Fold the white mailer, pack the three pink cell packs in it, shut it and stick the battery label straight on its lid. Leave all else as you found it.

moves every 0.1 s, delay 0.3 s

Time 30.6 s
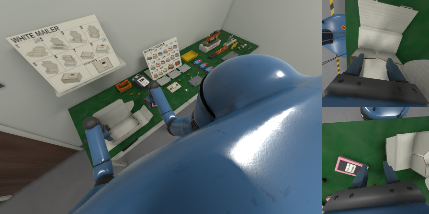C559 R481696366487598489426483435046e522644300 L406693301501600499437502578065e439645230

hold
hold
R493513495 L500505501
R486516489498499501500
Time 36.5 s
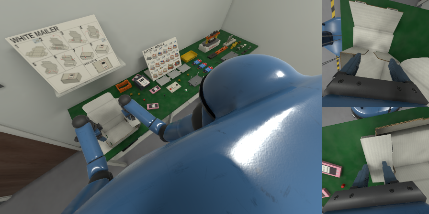C559 R444690338497600501423498436040e510644291 L395690301502600498436503576080e433643234

R503508501 L506506493501500501500
L501505499503500502500
L500506500
hold
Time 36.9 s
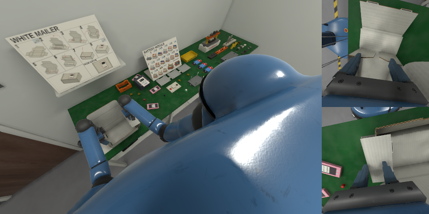C559 R444690338497600501423498436041e510644291 L400692295503600496435505576081e437645229

L500506500500500500500
hold
R503508500500500499516 L500506500500500500486
R503507500 L501506502
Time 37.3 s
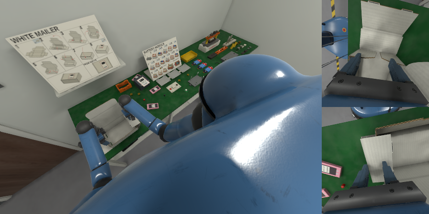C559 R444690338497600501423498436041e509644291 L400692295501600499435502576080e438646227

R503506500 L502507504
L502506504
R500502500501500498500
R498501497501501498500
R496502494501501498500
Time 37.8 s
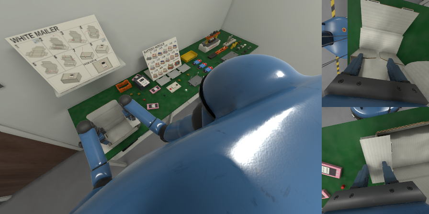C559 R445691338497600500423498436042e510644291 L401692295501600498435502576067e438645228

R496504493
R496507494500500499500
R498507496
L500504500500500500500
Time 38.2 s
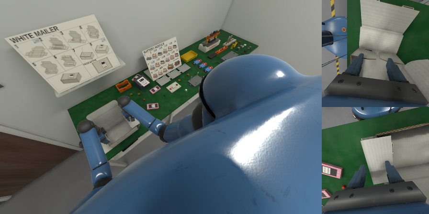C559 R444691336499600502422500437056e509644290 L401692296501600499435502576066e438645227

hold
L500504500
hold
hold
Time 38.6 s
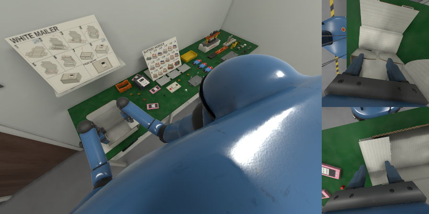C559 R443692335499600502422501437055e508644290 L401692296500600499435501576066e438646227

hold
hold
hold
R500504499495499503491
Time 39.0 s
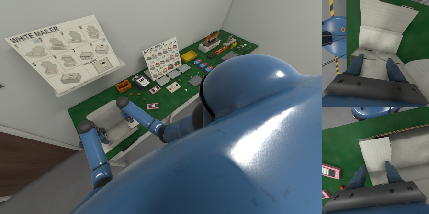C559 R443692335499600502422500437055e509644290 L401692296500600499435501576066e438646227

R499502498491498507500
R497501497491498509500
R495500497493499508500
R492500494495500506500
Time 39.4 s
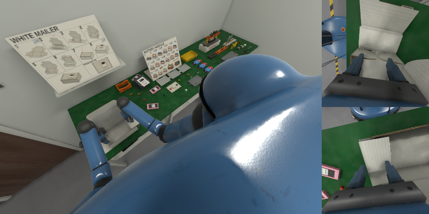C559 R443692335497600499423497437056e509644290 L401692296500600499435501576066e438646227

R490501493497500503500
R493501495
hold
hold
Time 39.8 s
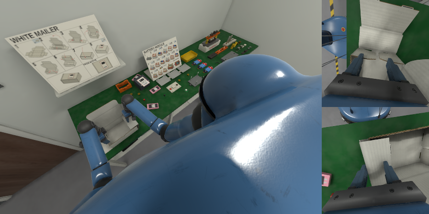C559 R441692333486598488425481437047e511644291 L401692296501600499435501576066e438646227

hold
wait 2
R499502501
hold
hold
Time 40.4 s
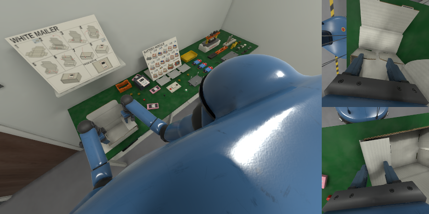C559 R439692331485598487425480437047e511644291 L401692296501600499435501576066e438646227

hold
R497502501503500496500
R496503501507500493500
R496503500509500491500
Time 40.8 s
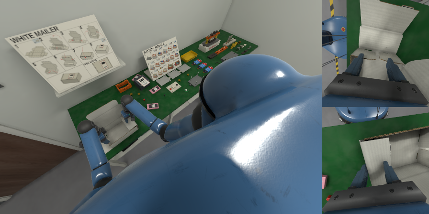C559 R439692332485598487425480437047e511644291 L401692296501600499435501576066e438646227

R497504500509501491500
R497508502508501496500
R498511504506500502500
R499512507508500506500
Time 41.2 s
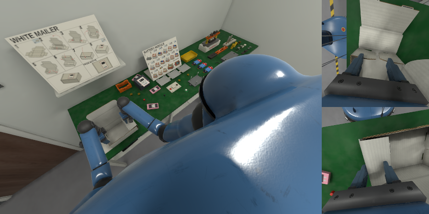C559 R438693332494600495424492435047e508643291 L401692296501600499435501576066e438646227

R499512510511500509500
R499513511513500511500
R498512512513500511500
R498511511513500511500
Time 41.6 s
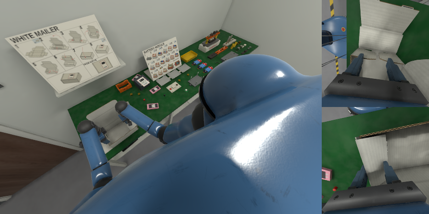C559 R437696334492599509423500436047e511645287 L401692296501600499435501576067e438646227

R497510510514500511500
R497510509513500511500
R497510508512500510500
R498508505508500506500
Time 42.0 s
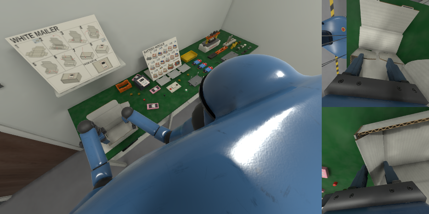C559 R437701337478594525424499436047e519647282 L401692296501600499435501576066e438646227

hold
hold
hold
R501502502500500499464
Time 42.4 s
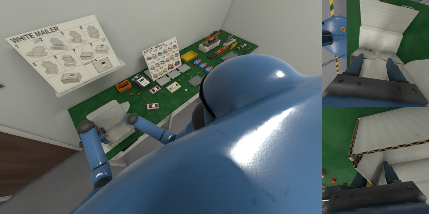C559 R436704340465584540424499435047e526649278 L401692296501600499435501576066e438646228

hold
hold
hold
hold
hold
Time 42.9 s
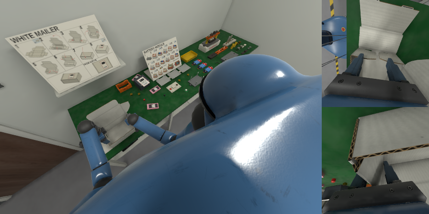C559 R436704340465584540424499435047e526649278 L401692296501600499435501576066e438646227

R500502501 L501504501
R503503503500501498500 L502504502
R504506504 L502504502
R504508504500501499493 L502504501
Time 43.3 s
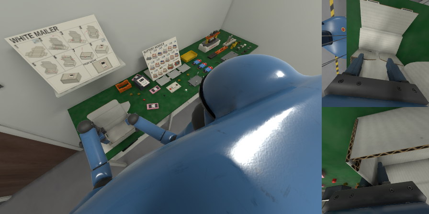C559 R436704340465584540424499435017e526649277 L401692296501600499435501576066e438646227

R504511503500500499500
R503513503500500499504
R503515502
R503516502
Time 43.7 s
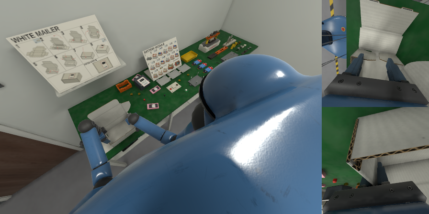C559 R437705342465584541423499436016e526649278 L401693297501600500435501576066e438645228

R503518502
R503520503
R503522503
R502524503
